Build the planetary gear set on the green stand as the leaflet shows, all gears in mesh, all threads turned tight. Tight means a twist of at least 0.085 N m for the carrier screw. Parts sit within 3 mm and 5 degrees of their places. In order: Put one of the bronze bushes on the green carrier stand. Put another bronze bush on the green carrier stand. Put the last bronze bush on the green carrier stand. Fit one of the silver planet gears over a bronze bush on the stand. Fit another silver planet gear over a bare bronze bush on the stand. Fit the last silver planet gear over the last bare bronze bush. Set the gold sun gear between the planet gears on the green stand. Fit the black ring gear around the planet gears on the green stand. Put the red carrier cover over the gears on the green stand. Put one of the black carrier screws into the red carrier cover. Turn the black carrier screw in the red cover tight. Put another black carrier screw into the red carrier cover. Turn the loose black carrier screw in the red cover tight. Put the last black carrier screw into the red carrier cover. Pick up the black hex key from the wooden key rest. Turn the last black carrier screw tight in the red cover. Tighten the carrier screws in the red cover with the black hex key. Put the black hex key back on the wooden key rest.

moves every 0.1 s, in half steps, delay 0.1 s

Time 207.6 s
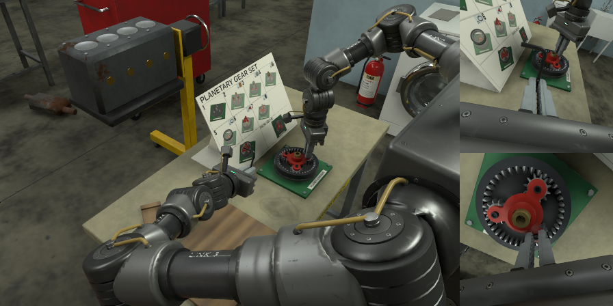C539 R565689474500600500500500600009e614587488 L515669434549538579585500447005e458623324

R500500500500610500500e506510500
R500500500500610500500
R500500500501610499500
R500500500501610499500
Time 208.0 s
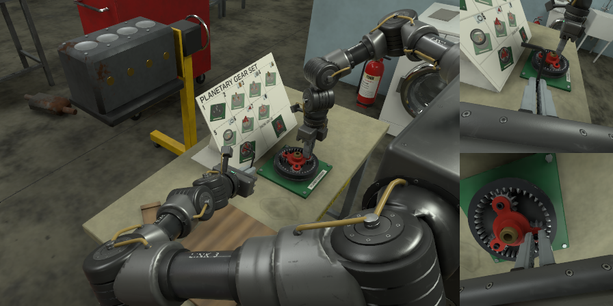C539 R565689474500600499572500569009e616590488 L515669434549538579585500447005e458624324

R500500500500610500500
R500500500500610500500e507512499
R500500500500610500500
R500500500500610500500
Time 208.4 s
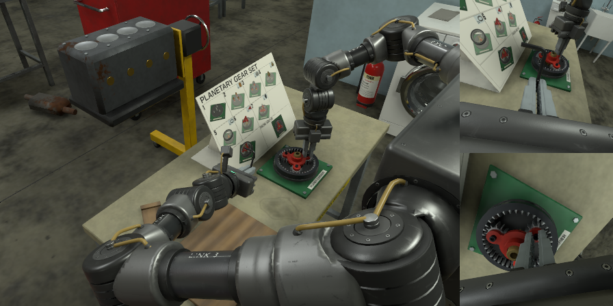C539 R565689474500600500600500495009e617593488 L515668434549538579585500447005e458623324

R500500500500608500500e506508500
R500500500500610500500
R500500500501610499500e500500500
R500500500500610500500e497496500
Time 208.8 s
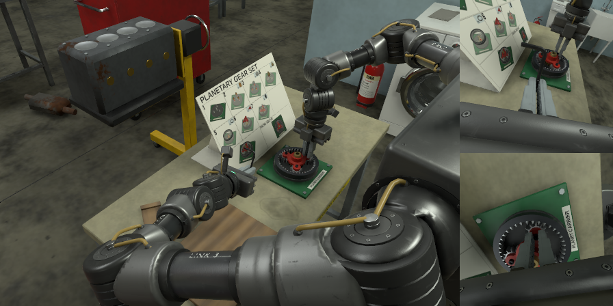C539 R565689474500600500564500423009e618596487 L515669434549538579585500447005e458624324

R500500500500610500500
R500500500500610500500e503504500
R500500500500610500500e499492501
R500500500500612500500
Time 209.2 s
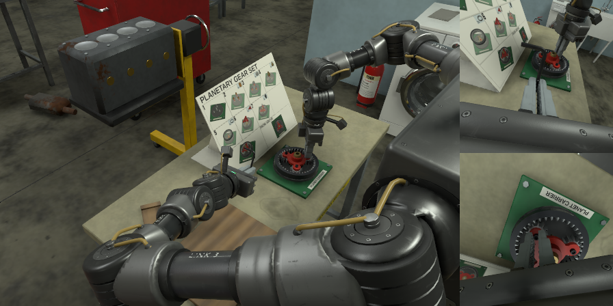C539 R565689474500600500489500401009e618596487 L515669434549538579585500447005e458623324

R500500500500610500500e503502500
R501500499500604500500
R500500500500564500500
R500500500500524500500
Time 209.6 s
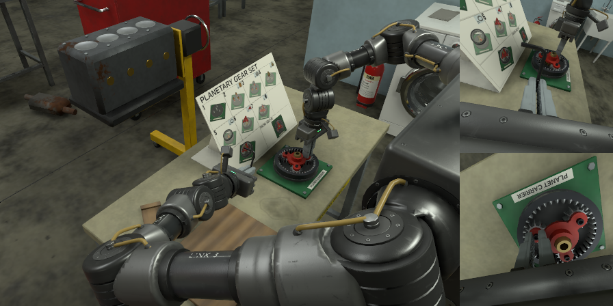C539 R565689474500600500421500439009e618596487 L515669434549538579585500447005e458623324

hold
R500500500500502500500
hold
hold
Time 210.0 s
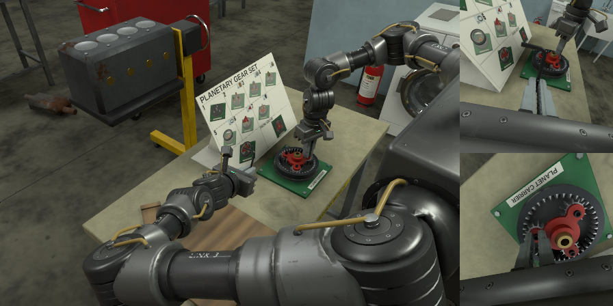C539 R565689474500600500415500448008e618597487 L515668434549538579585500447005e458623324

R500500500500500500510
R500500500500500500507
hold
hold
hold
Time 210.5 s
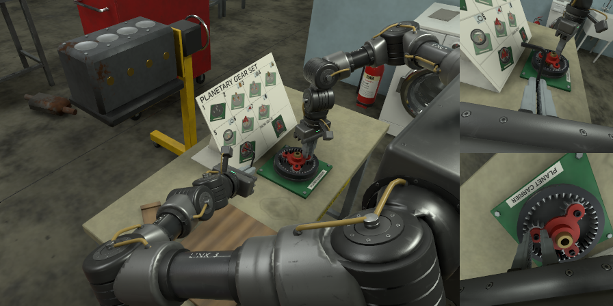C539 R565689474500600500415500448015e618597487 L515669434549538579585500447005e458623324

hold
R501498499500456500500
R501498499500410500500
R500498500500392500500
R500498500500392500500e493484501
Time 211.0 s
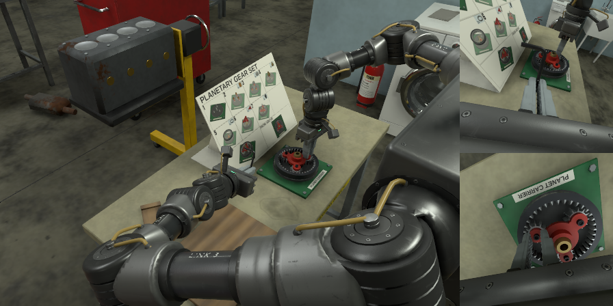C539 R565689474500600500435500424015e618596487 L515669434549538579585500447005e458623324

R500496500500394500500
R500496500500392500500
R500498500500392500500e493484501
R500498500500392500500
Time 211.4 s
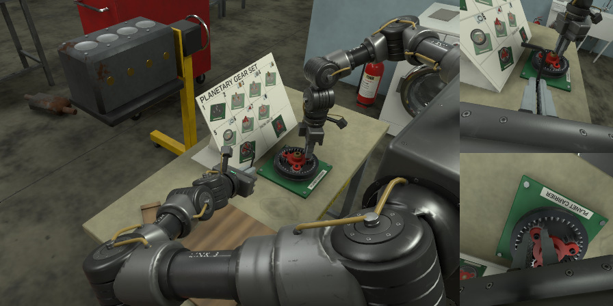C539 R565689474500600500510500401015e617593488 L515669434549538579585500447005e458623324

R500498500500392500500
R500496500500392500500
R501498499500392500500e493478501
R501498499500392500500
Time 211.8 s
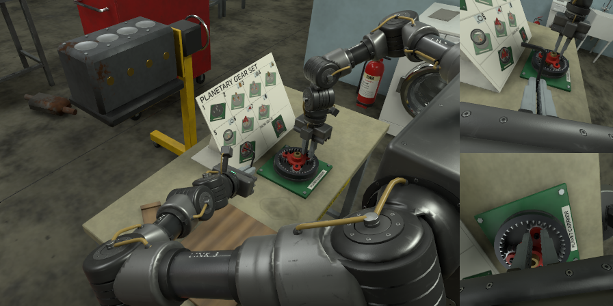C539 R565688474500600500579500438015e616590488 L515669434549538579585500447005e458623324

R500496500500392500500
R500494500500400500500
R500478500500434503500
R499458499498468504508
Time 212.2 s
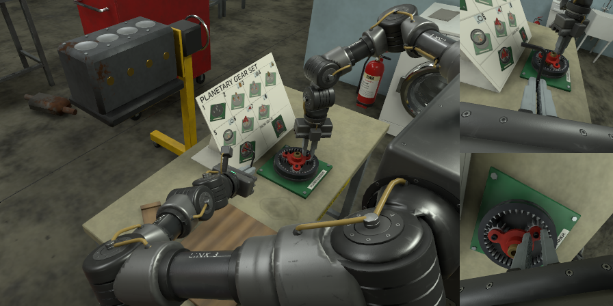C539 R565687474500600500599500512015e615586488 L515669434549538579585500447005e458623324

R496450498494478508500
R493450498491474511500
R490454498491470514500
R487456501492470512500e525472501
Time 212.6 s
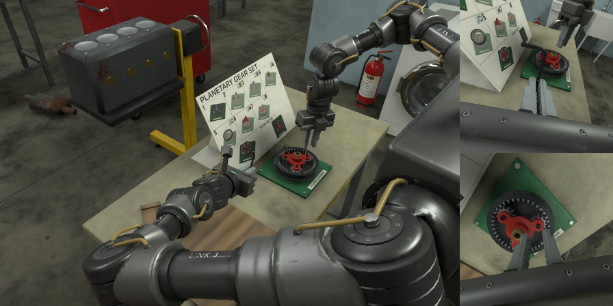C539 R564678474495600496594506534023e620580489 L515668434549537579585500447005e458623324

R483456499492470512500e518474500
R480456499489470512500e516476499 L501500501
R479456500489468512500 L512500513
R477458502491468514500 L527498527
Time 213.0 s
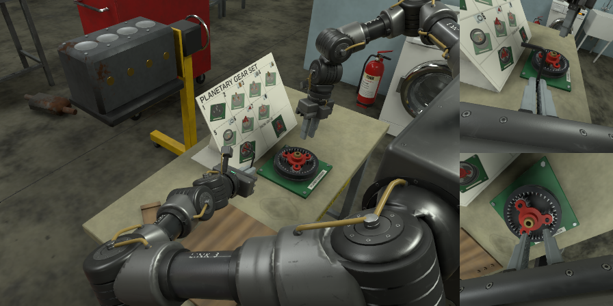C539 R560668474487598487583518554023e625575489 L515669434549538579585500447005e458624324

R476460503491470514500 L542500543
R474460501491470514500 L552500555
R474460501492470512500 L562500566
R474460501491470511500 L568500573
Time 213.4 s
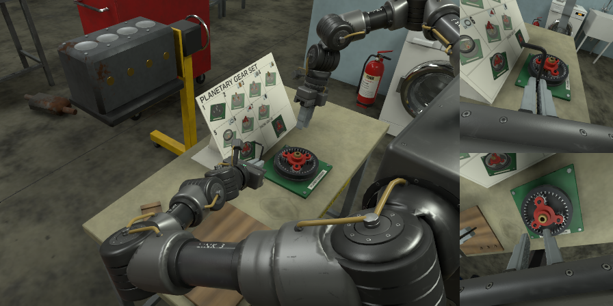C539 R556660474482596478568528568023e626571489 L522668441549537579585500447005e463626333

R476464500492476510500 L570500574
R477466502495484507500 L570500572
R487480501497492503500 L562500563
L551498554
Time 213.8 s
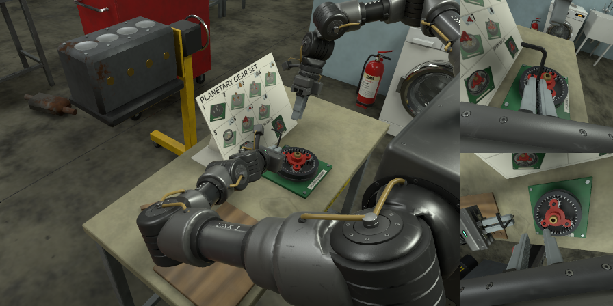C539 R550651474480593469550537578023e623568488 L538669459549537579585500447005e474628350

R500500500 L539498540
L528498528
L513500515
L503500503
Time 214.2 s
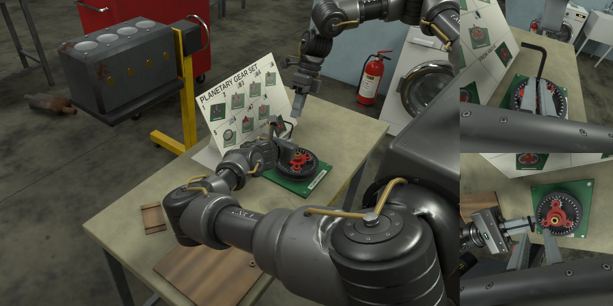C539 R549650474480593468549538579023e622568488 L547669468549538579585500447005e483628360

hold
hold
R497518494
R495536488500500503500
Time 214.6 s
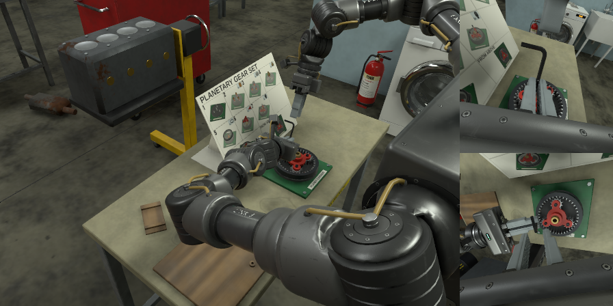C539 R549650474480593468549538579023e623568488 L547669469549538579585500447005e483629360

R492542485
R491536487
R493528490
R495518491
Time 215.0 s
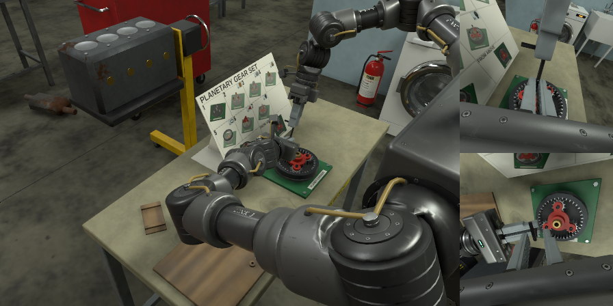C539 R548658472479592468549538579023e621573488 L547669469549538579585500447005e483629360

R496508496
hold
hold
R501500499500500500477
hold
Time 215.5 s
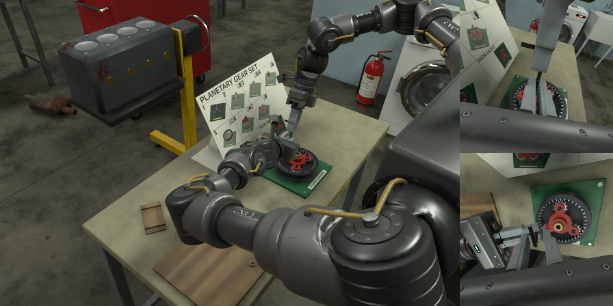C539 R547661471479592468549538579023e620574488 L547669469549538579585500447005e483629360

hold
hold
hold
hold
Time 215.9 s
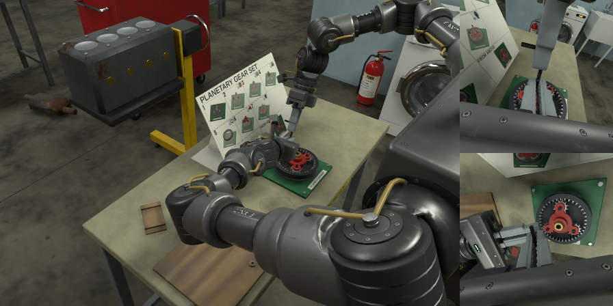C539 R547661471479592468548538579005e620574488 L547669469549538579585500447005e483629360

hold
hold
L500498500500500500514
hold
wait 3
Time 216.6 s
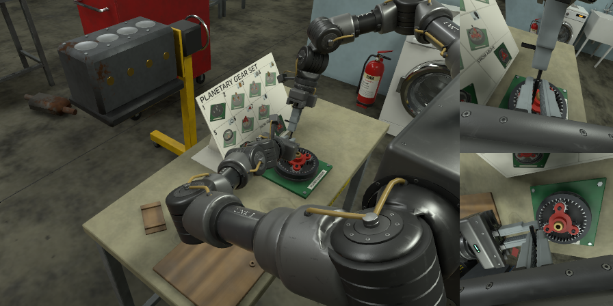C539 R547661471479592468549538579005e620574488 L547668469549538579585500447019e483628360

hold
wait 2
L487490477
L473480455
L456476440
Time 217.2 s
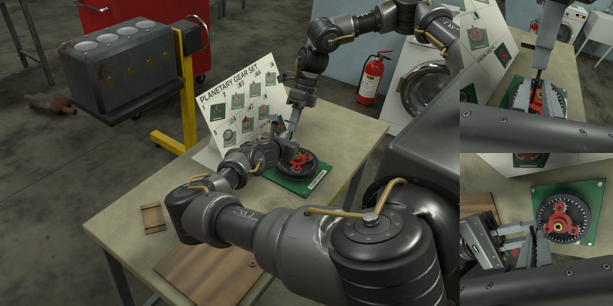C539 R547661471479592468548538579005e620574488 L547668467549538579585500447019e482628359

R501498499501500499500 L450480432
R517500504504504496500 L440490430
R532500506509508492500 L437500433e447488429
R539500508515514487500 L434510436e453488430
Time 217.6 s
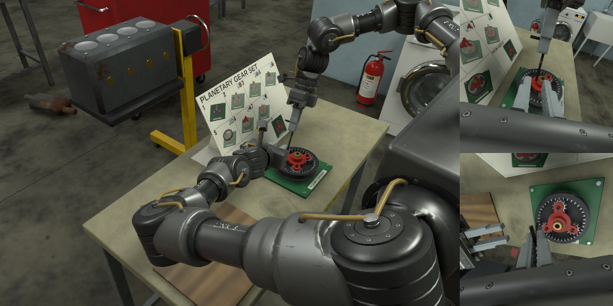C539 R549661471480593469550537579005e621574489 L536664453548538579585500448019e469626346

R539500511519518483500 L434516438
R538502509522520480500e489476497 L438518443
R534504507522520480500 L446514452
R535506509522522480500 L457512464
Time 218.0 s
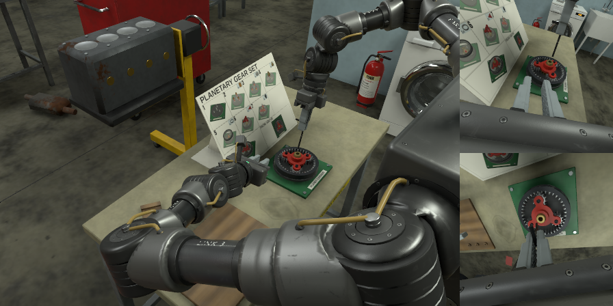C539 R556661473487597481561523576005e622570488 L523666442548538579585500448019e461624331

R535512509521520481500 L472508474
R525520507515512487500 L485504486
R514526504506504495500
R504518502
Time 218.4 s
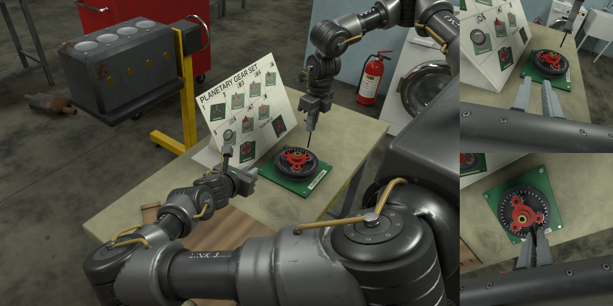C539 R564664475500600499574501568005e617569488 L515668434549538579585500447019e458624323

hold
L500500500
hold
hold
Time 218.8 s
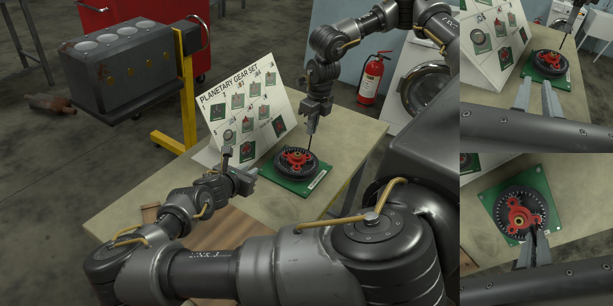C539 R564666475500600499574500567005e617570488 L515669434549538579585500447019e458624323

hold
R500510500500494500500
R500518497500488500500
R500520497
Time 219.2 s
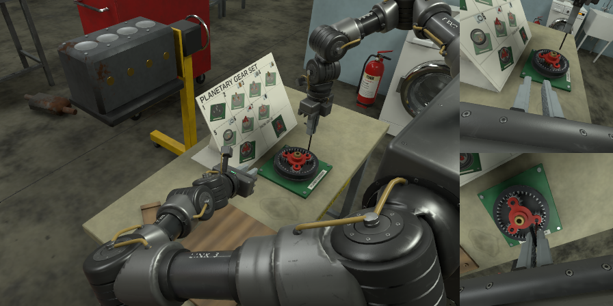C539 R564666475500600499573501568005e617571488 L515669434549538579585500447019e458624323

R500516500
R500512500
R500510500
R500508500
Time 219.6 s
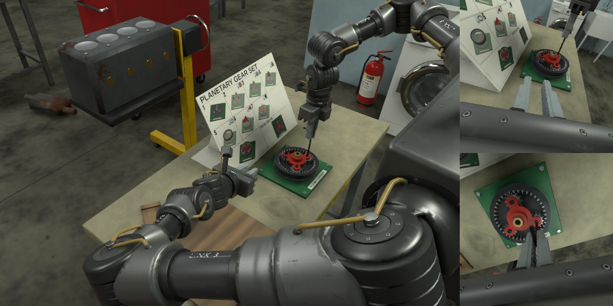C539 R564671475500600499570500571005e616573488 L515669434549538579585500447019e458624323

R500506500500502500500
R501506499500514500500
R501506499500526500500
R500502500499532499500
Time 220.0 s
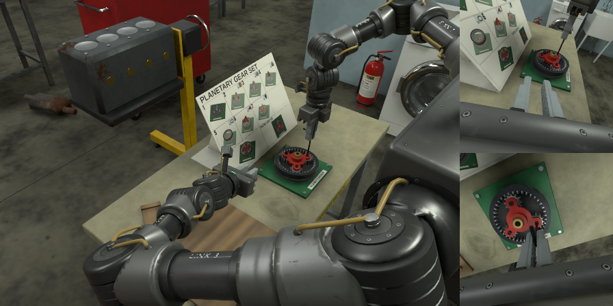C539 R564672475500600500573500568005e616574488 L515669434549538579585500447019e458624323

R501502499500532500500
R501502499500534500500
R503502500499534501500e506498500
R503502500497534500500
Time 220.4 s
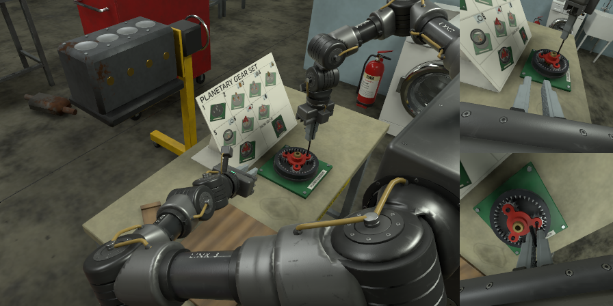C539 R564672475500600500587500549005e617575488 L515669434549538579585500447019e458624323

R501502499499532499500
R500502500500522500500
hold
hold
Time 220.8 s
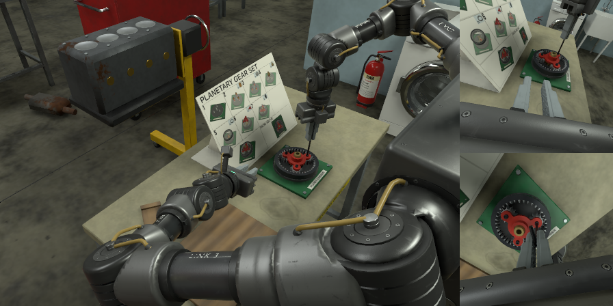C539 R564672475500600500595500531005e617575488 L515669434549538579585500447019e458624323

R500502500500488500500
R499500499500476500500
R500494500500482500500
R500484500
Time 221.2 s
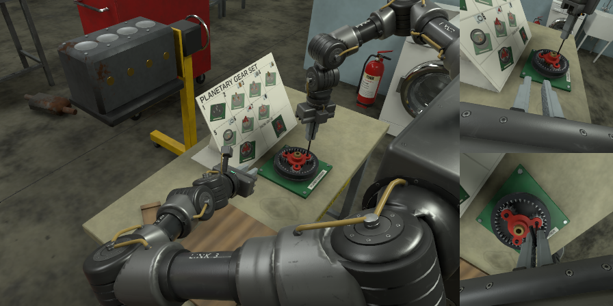C539 R564672475500600500593500538005e617575488 L515669434549538579585500447019e458624323

R499470499
R492460500
R467462505
R441472510499502499500
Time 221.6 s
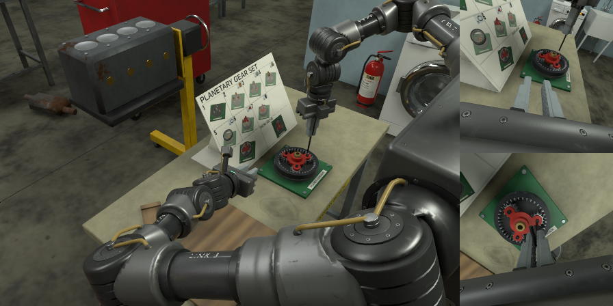C539 R564668475499600500592501540005e617572488 L515669434549538579585500447019e458624323

R430490512499504499500
R431504511
R453514507501502501500
R479520503
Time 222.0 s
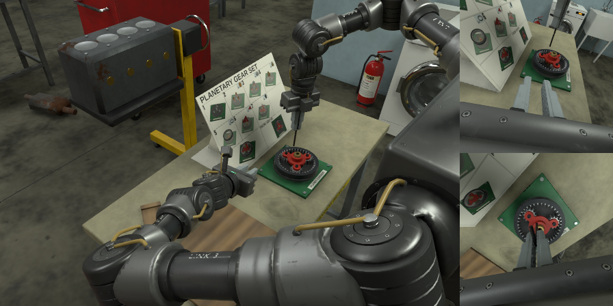C539 R552663477500600499592500539005e605570485 L515669434549538579585500447019e458624323

R494514500
R500506500
hold
hold
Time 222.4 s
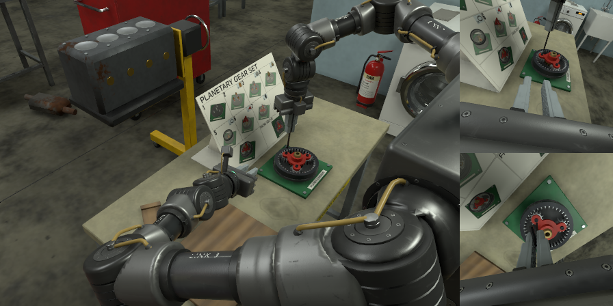C539 R547666477499600500592501538005e603572485 L515668434549538579585500447019e458624323

R497508500500494500500
R497516500500490500500
R500520500
R500518500e497504500
